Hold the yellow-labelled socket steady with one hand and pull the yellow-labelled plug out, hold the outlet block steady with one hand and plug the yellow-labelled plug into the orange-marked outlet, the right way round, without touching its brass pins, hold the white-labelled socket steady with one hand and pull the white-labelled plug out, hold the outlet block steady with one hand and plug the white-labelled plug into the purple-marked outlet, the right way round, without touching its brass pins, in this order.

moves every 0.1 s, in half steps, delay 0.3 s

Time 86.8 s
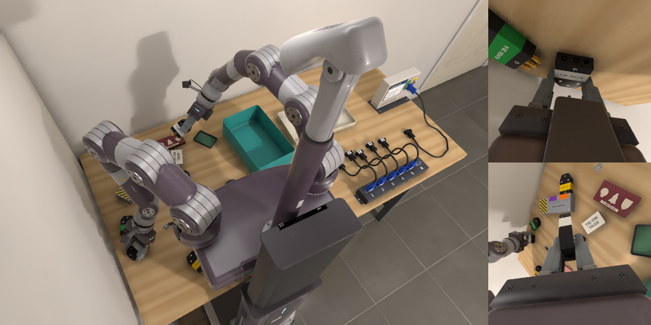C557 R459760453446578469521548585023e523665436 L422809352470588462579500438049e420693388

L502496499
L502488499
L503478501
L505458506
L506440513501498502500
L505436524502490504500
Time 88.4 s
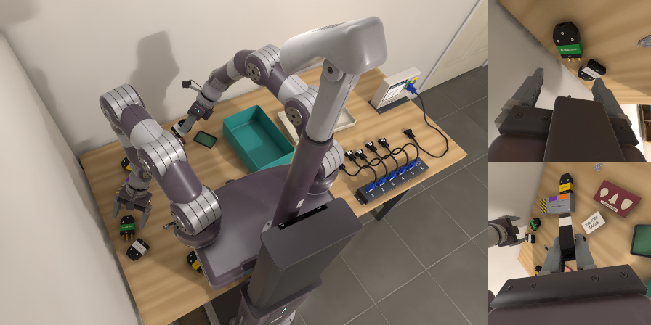C557 R459760453446578469521548585023e523665436 L417790375471586459594518473088e434670400

L483498561509468514500
L483498561509468514500
L483498561509468514500
L483500557508470512500
L486500549507474510500
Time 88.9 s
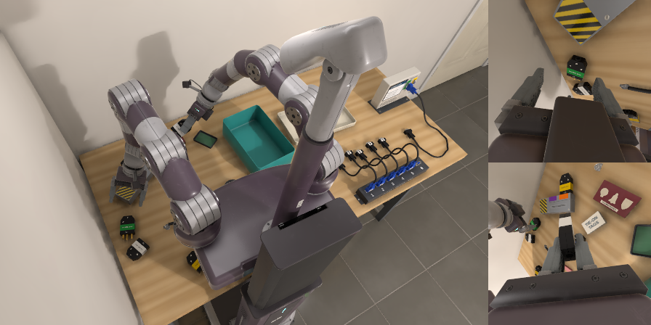C557 R459760453446578469521548585023e523665436 L411790393474586457595531505088e437672405

L490498536506480508500
L495498522503484507500
L498498510506478513500
L499498503511464519500
L502498499516444530500
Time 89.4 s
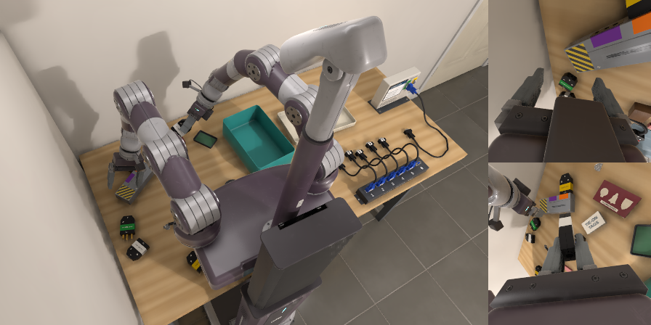C557 R459760453446578469521548585023e523665436 L407790408477586455586539532088e438677409

L501498497521426539500
L501498497522420541500
L502498499522418541500
L502496499522416542500
L504498498522418542500
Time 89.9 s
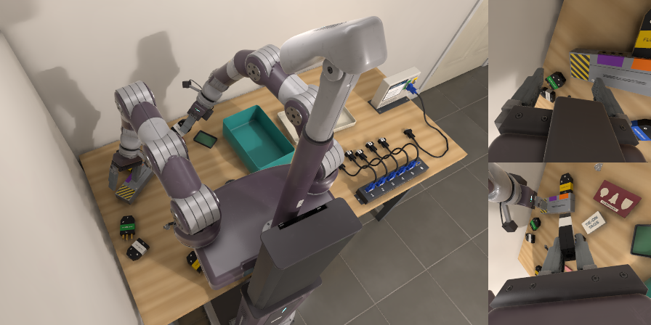C557 R459760453446578469521548585023e523665436 L406790409476587456552550569088e439677410

L504498498522418541500
L502498499522418541500
L502498499522418541500
L502498499522420541500
L501498497516436534500
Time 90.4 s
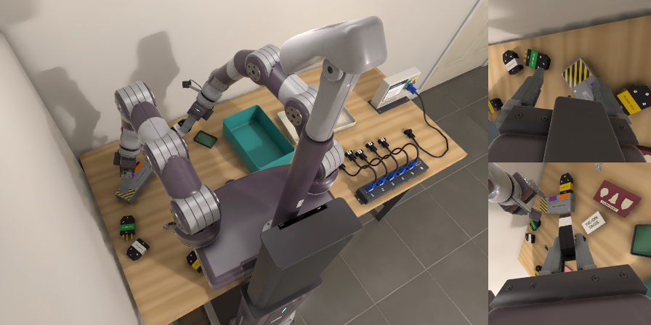C557 R459760453446578469521548585023e523665436 L406790409477587456466536587088e439678409

L504498498511456523500
L502496499506476513500
hold
L502498499
hold
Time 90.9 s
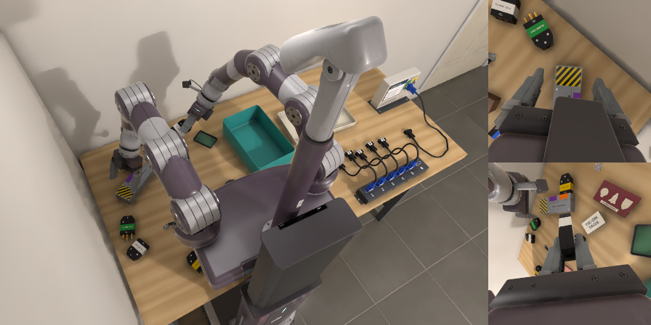C557 R459760453446578469521548585023e523665436 L406790409477586455413502549088e439678409

L502500499500502500497
L499510494502500499500
L497524488
L493540486500498500500
L494554487
L497552493
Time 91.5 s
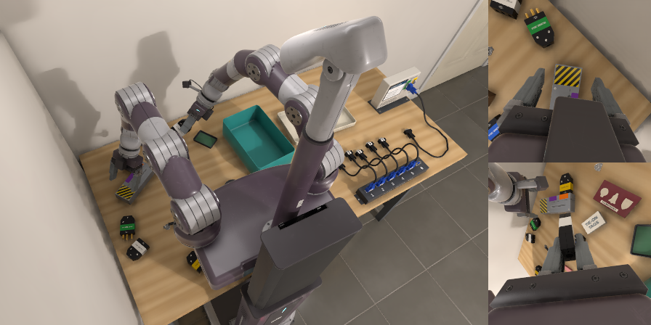C557 R459760453446578469521548585023e523665436 L406791409477587456411500546085e438679409

L501542497
L504528498
L504514498
L502506499
L502500499
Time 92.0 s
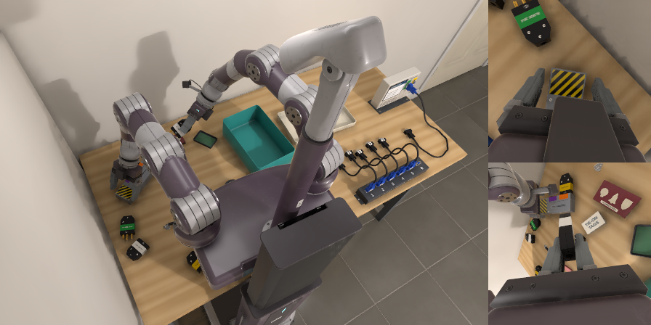C557 R459760453446578469521548585023e523665436 L404804406478587455411501545085e435690410

hold
L502498499502500499460
L502498499502500499460
L502498499500500500460
L502496499500500500490
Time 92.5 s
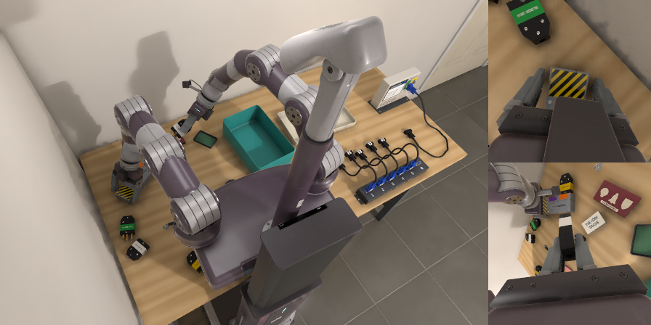C557 R459760453446578469521548585023e523665436 L405806406478587455411500546085e435692411

L502496499500500500490
L502496499500500500490
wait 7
L502494499
hold
L503496501
hold
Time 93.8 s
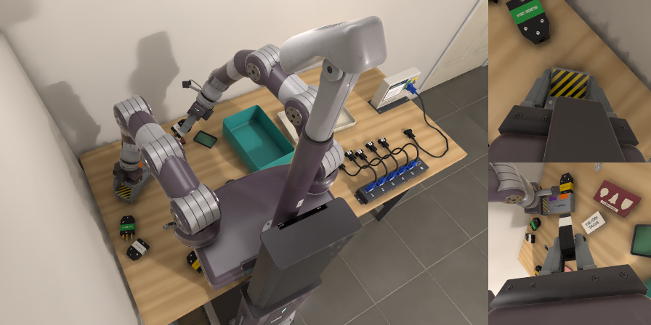C557 R459760453446578469521548585023e523665436 L404806406478587456411501546064e435692411

L503496501501500502500
L499494503502504504500
L496490506501508506500
L491486513501514511500
L486482518503522516500
L484482523505526520500
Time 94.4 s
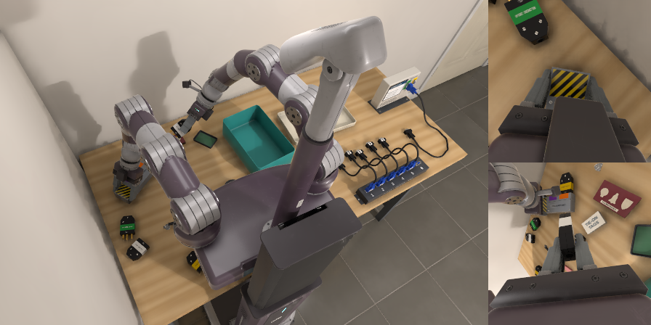C557 R459760453446578469521548585023e523665436 L404806407475586456412499547064e435692411

L484478527505528520500
L482478528507530519500
L484482527509530518500
L487484528510532517500
L488484530514532515500
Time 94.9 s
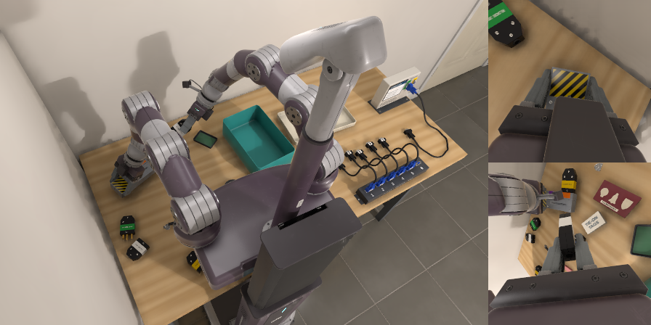C557 R459760453446578469521548585023e523665436 L399802413453581466426484566064e440690413

L490486529516530515500
L490486529514532515500
L492486530513532514500
L494486529515532513500
L496484529515530513500
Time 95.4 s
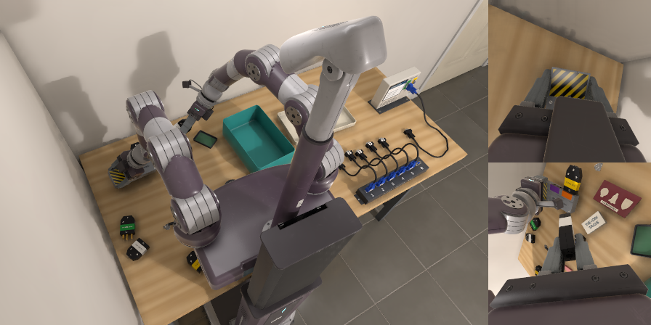C557 R459760453446578469521548585023e523665436 L395799422434574492452466581064e443688412

L499482529515532513500
L501482530515532513500
L503484530515532513500
L503484530517532512500
L503484530516532510500
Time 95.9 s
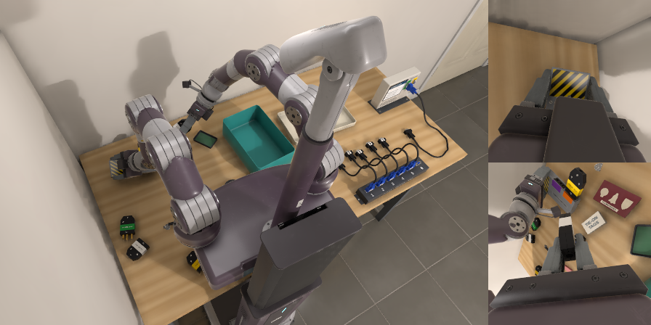C557 R459760453446578469521548585023e523665436 L393796430427565522483451586064e443689409

L505484529516532510500
L509482529516532510500
L511480528514532511500
L512480525514532511500
L516482524516534510500
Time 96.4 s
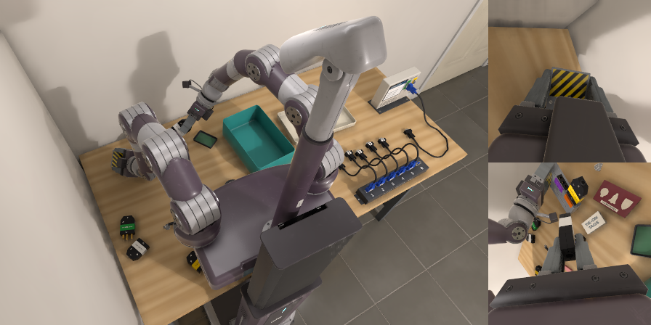C557 R459760453446578469521548585023e523665436 L395792439432552552514440578064e439693405

L517480523517532512500
L519480522515532513500
R502498499 L521480521514532511500
R492498502 L522480518514534511500
R480502501501502502500 L524478517515534513500
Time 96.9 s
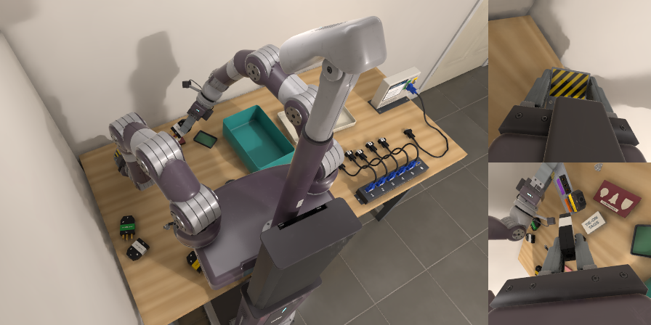C557 R459760453446578469521548585023e523665436 L399788447448536577543433561064e433697400

R467512500502504504500 L525480515515532513500
R457518498503504505500 L526480512514532511500
R453528494502504504500 L527482509512530512500
R453536489 L524484509511526510500
R461538488 L519486507508520507500
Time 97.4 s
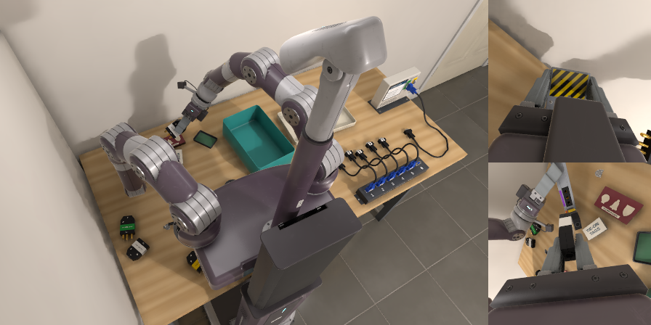C557 R453762453445578470522548585023e521668436 L405784452472521594565433535064e427702394

R469532490 L512490503505512506500
R479522492
R488514493
R496506495 L504496498
R501500497501500502500 L504496498502500499500
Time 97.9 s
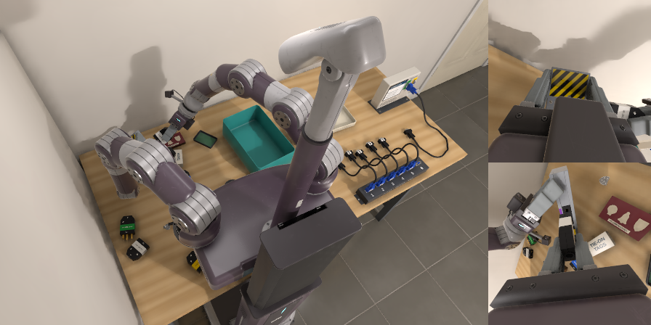C557 R441772451444578471523548585023e512678436 L410781454489512599575436517064e424705391

hold
hold
R504502498
R503506496500498500500
R499512494503496501500
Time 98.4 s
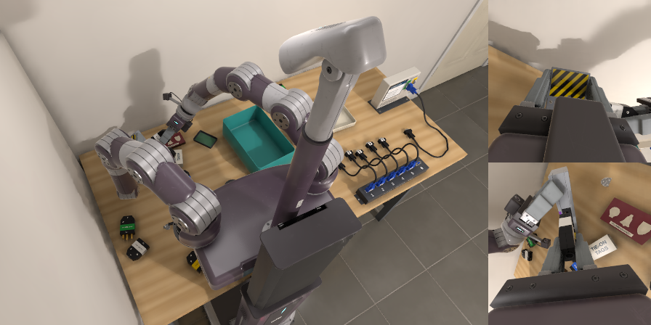C557 R439773450443577472523548585023e511680436 L410781454489512599575436516064e424705391

R497514493
R497514493
R496510495500498500500
R495506498
R495504498
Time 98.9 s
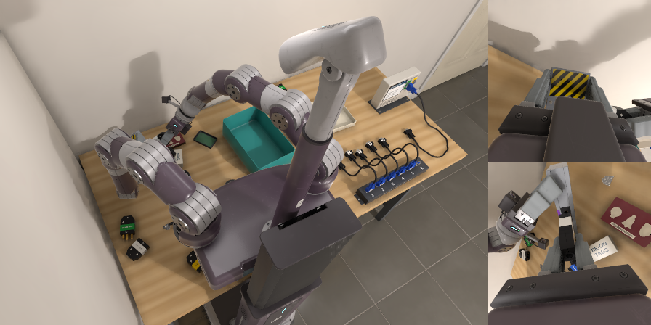C557 R439777449444577471521547586023e510683436 L410781454489512599575436516064e424705391

R496504497
R498502496
hold
hold
R497504499
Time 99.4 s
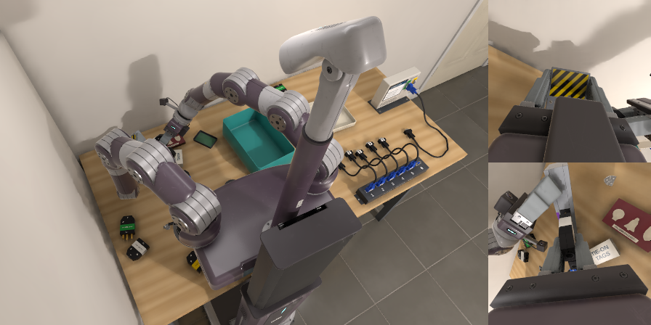C557 R437779449444577471520547586023e508686436 L410781454489512599575436516064e424705391

R494506496 L504496500
R493508494502500499500 L504494500
R490512494 L507494501502502499500
R490512494
R490514494 L509494500
R488518493 L509492500504504498500
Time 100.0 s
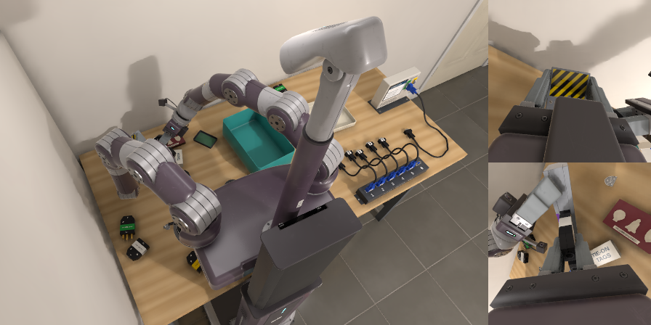C557 R435779449444578471520547586023e508687435 L410781454488512599575436517064e424705391

R485518492
R485520492 L510494502
R487520491
R487520491
R484522490
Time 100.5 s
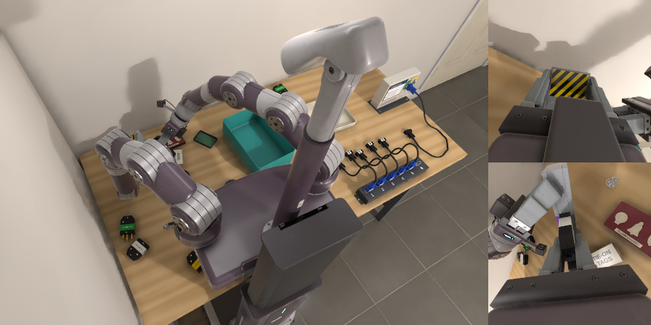C557 R434781448443577471520547586023e507689435 L409781454488512599576437517064e424705391

hold
hold
R489514492 L513494500
R497508495 L512496501505504496500
R502502499 L511498499502502495500
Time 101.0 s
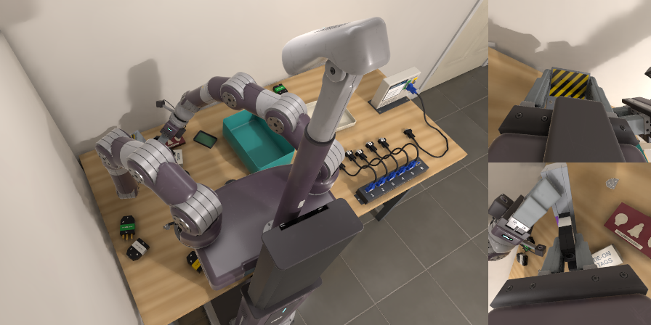C557 R433781449444577471520547586023e506690435 L409781454488513598576438518064e424705391

R507498501
R509496500
R507494501
R504494500
hold
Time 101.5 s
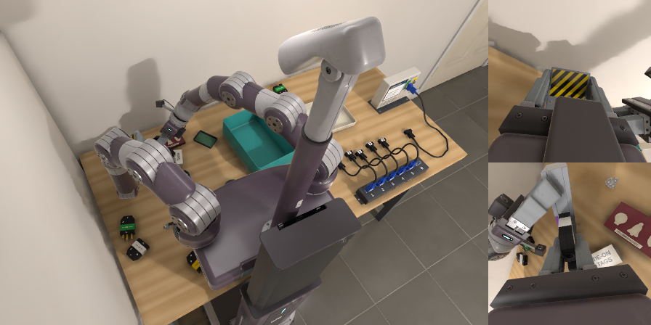C557 R433781449444578471521547586023e506689435 L409781454488513598576437517064e424705391

hold
R502496499499500503519
hold
R504498498500500500500 L502496499
hold
R506494499
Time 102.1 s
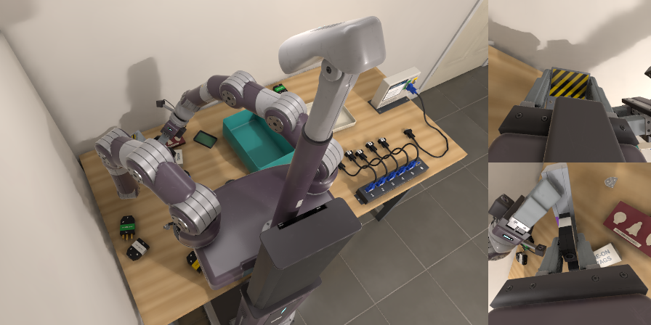C557 R434781449444578471521547586042e507688435 L410781454489512599575436517064e424705391

R512486503
R520474508
R530462512
R542454513 L501498497501498497500
R554450512 L496500497498494496500
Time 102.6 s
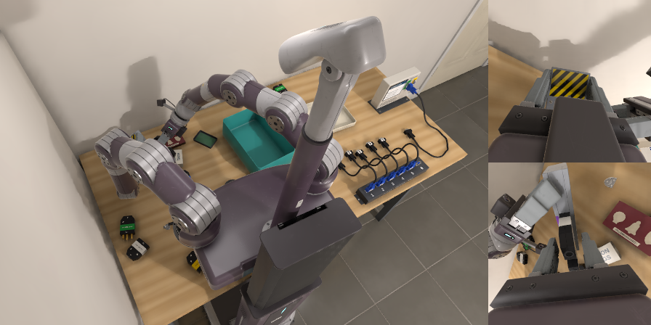C557 R435779449444578471521546586042e507687435 L410781454489512599575436516064e424705391

R559454507 L491502495495486494500
R562462499 L485506492491478491500
R553474495 L481510487490474489500
R539486495 L477512484490470487500
R526494494 L476514483487468486500
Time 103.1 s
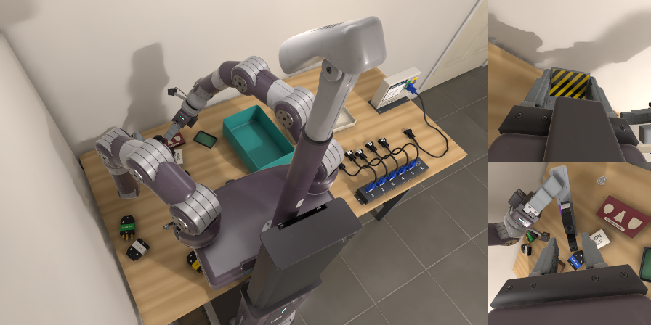C557 R446768453444578472521546586042e515674436 L408782453484514598573435522064e424705392

L479514479487468486500
R505500497 L481514478487468486500
L483514477487468486500
L485514474485466487500
L487512473485466487500
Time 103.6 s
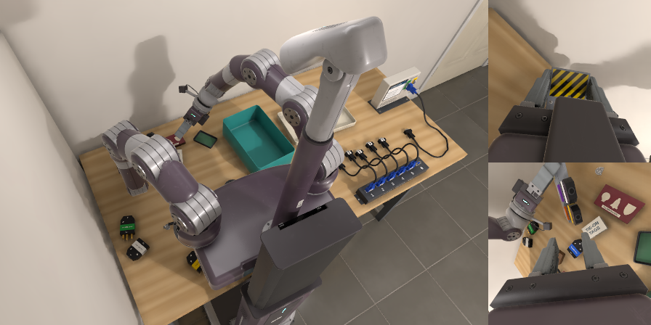C557 R455764452444578472521546586042e520668436 L401786449460528587556432548064e429701396

L489512472487468486500
L491512471487468486500e518484525
Re499498503 L494512469487466486500e519484526
L494510469487468486500
L498510468487468486500
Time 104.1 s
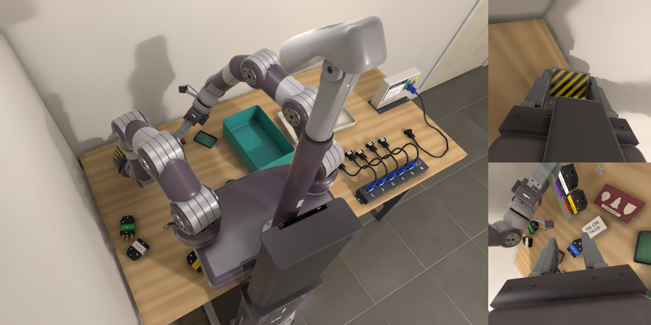C557 R455764452445578471521546586042e520668436 L396790443440544566530436570064e435696401

L501508469486466489500
L502508468488468488500
L502508468487468486500
L504508467486468485500
L507508468488468484500
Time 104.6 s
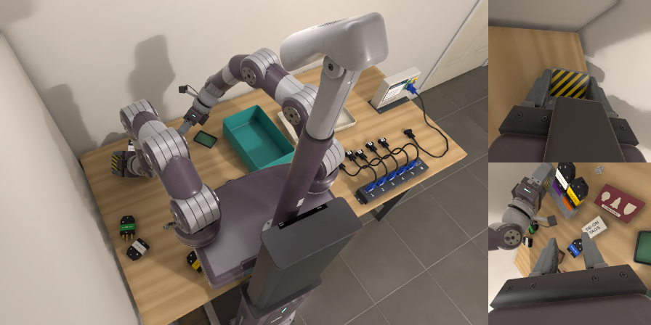C557 R455764452445578471521546586042e520668436 L394794434429559537499446584064e440691407

L509508467489468485500
L511508468489468485500
L514506469489468485500
L514504469489468485500
L517504470490470483500
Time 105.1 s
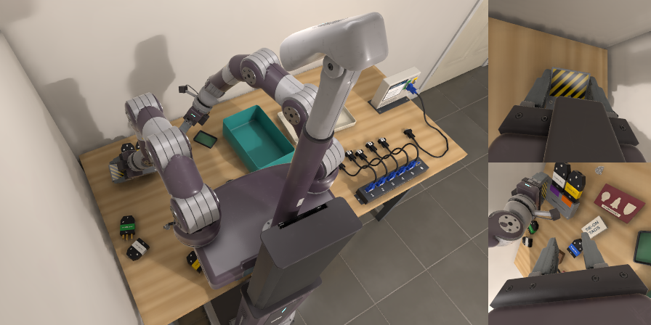C557 R455764452445578471521546586042e520668436 L394798425430571506467460585064e443688411

L519506471491470482500
L519508471493468481500
L519510471495468480500
L522510472495470480500
L523510474498472481500
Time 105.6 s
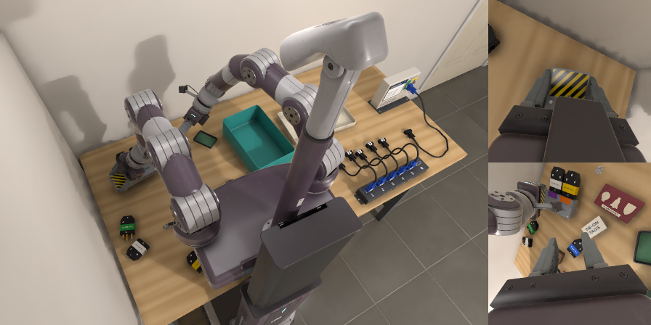C557 R455764452445578471521546586042e520668436 L398801416444579477438477575064e442688413

L520510477500476482500
L517508481501480484500
L514506487503484488500
L509502491503488492500
L506500495502492495500
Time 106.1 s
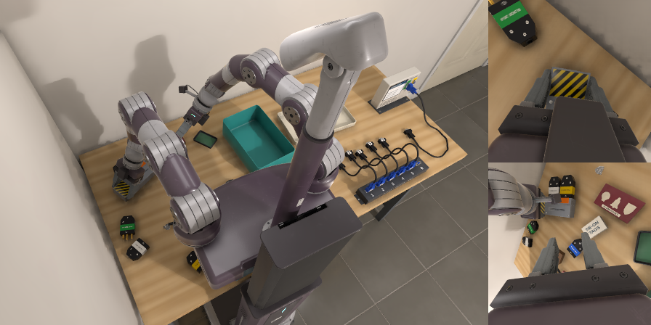C557 R455764452445578471521546586042e520668436 L403805408467585460417495556064e437690412

L505498497504498498500
hold
hold
hold
L502500499502500499522
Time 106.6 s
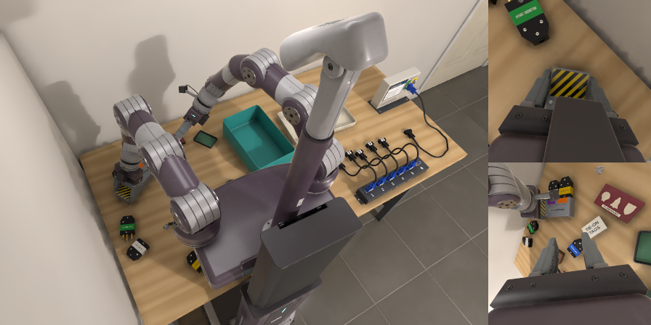C557 R455764452445578471521546586042e520668436 L405806406477587457412500548064e435691411

hold
hold
hold
L502492499
L504482498
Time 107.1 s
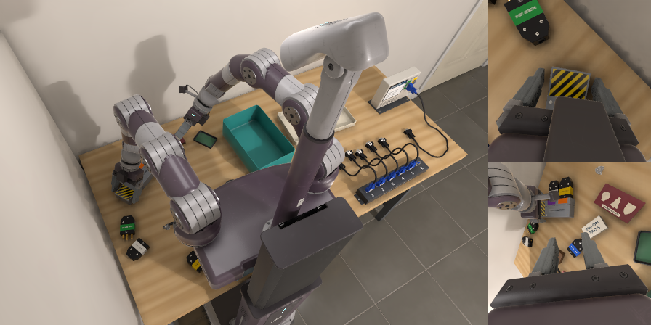C557 R455764452445578471521546586042e520668436 L405807406477587457412500548086e435691411

L505466502
L505444506
L509422509
L511404515
L511400515
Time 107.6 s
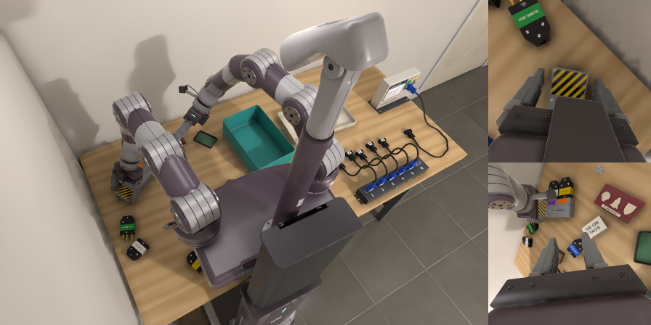C557 R455764452445578471521546586042e520668436 L405803406477588458412500548086e435688410

L510406513
L510420511
L508446507
L504468503
hold
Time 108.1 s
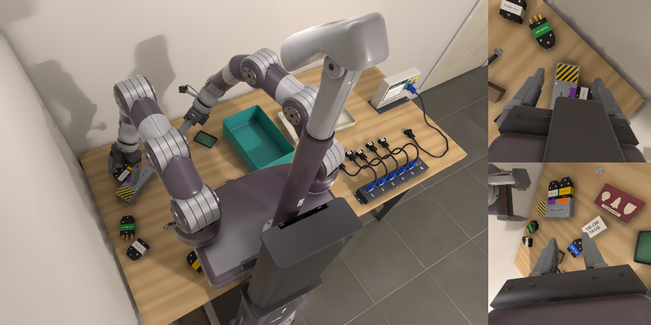C557 R455764452445578471521546586042e520668436 L407779410477588458412499548086e441667406

hold
L502498499
hold
hold
hold
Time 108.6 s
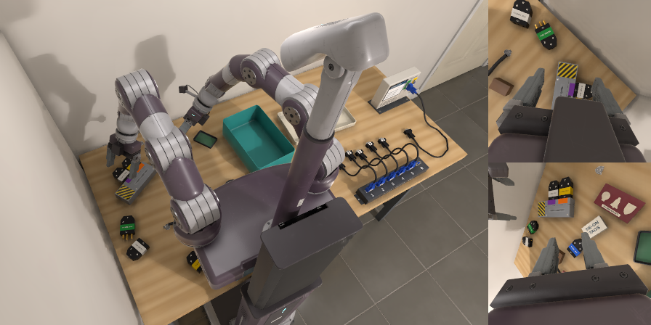C557 R455764452445578471521546586042e520668436 L408771411477588458412500548086e443662404

hold
hold
hold
hold
hold
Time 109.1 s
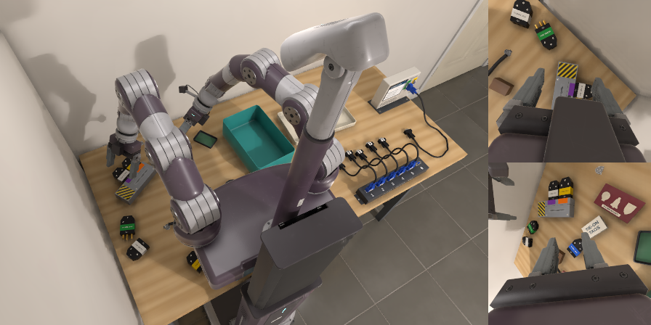C557 R455764452445578471521546586042e520668436 L408771411477588458412500548086e443662404

hold
hold
hold
hold
hold
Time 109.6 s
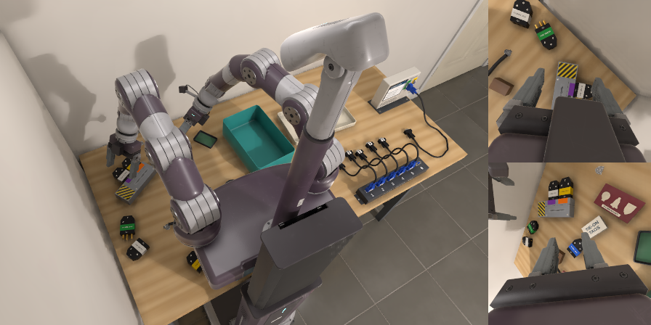C557 R455764452445578471521546586042e520668436 L408771411477588458412500548086e443662404

done
